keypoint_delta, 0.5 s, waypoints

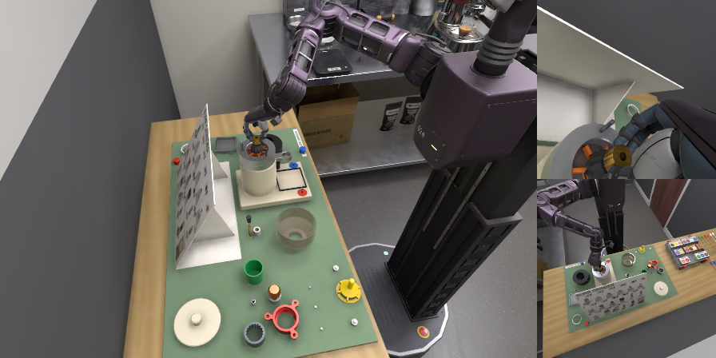R -49 621 754, -1 100 0, -92 0 40, 17, tips 12 24 104, 21 53 105, 5 54 105, -8 36 47, -18 35 43. Base. Camera 1665, -2 73 69, 100 2 0

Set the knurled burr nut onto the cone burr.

R499500498474500496528500508t504522492i497487495m499491496r500500500l501500500 B500500500
